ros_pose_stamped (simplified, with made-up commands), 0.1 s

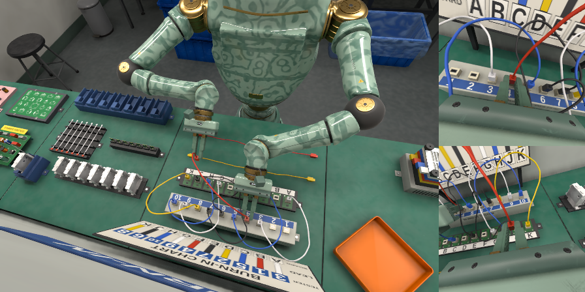R 486 -142 141, 81 1 -59, 1 -100 -1, 13. L 635 65 93, 81 1 -58, 0 -100 0, 13. Base. Camera 812 88 818, -47 -21 -86, -26 96 -9
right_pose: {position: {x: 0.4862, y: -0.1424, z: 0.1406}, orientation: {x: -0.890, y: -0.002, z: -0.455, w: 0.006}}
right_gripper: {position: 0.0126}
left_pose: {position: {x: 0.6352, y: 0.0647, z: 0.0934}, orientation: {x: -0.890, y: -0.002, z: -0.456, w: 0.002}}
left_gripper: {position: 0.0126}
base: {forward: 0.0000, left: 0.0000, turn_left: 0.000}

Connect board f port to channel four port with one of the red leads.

right_pose: {position: {x: 0.4865, y: -0.1425, z: 0.1403}, orientation: {x: -0.890, y: -0.002, z: -0.455, w: 0.006}}
right_gripper: {position: 0.0000}
left_pose: {position: {x: 0.6345, y: 0.0657, z: 0.0771}, orientation: {x: -0.895, y: -0.002, z: -0.445, w: 0.001}}
left_gripper: {position: 0.0000}
base: {forward: -0.0001, left: 0.0000, turn_left: 0.000}
